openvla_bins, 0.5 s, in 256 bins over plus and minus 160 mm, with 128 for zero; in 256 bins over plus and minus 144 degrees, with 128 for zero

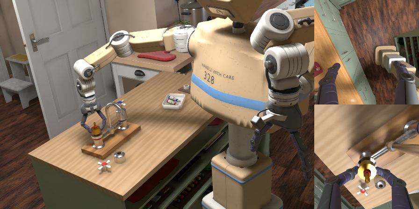R -289 115 1808, 11 89 45, 94 -24 25, 34, tips 0 -24 145, 0 26 146. L 275 124 870, 8 89 44, -58 -31 75, 126, tips 0 75 146, 0 -74 147. Base. Camera 1015, -10 -89 -45

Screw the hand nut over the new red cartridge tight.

128 128 128 134 176 152 39 128 128 128 128 128 128 128 128 128 128 128 128 255 128 128 128 128 128 128 128 128 128
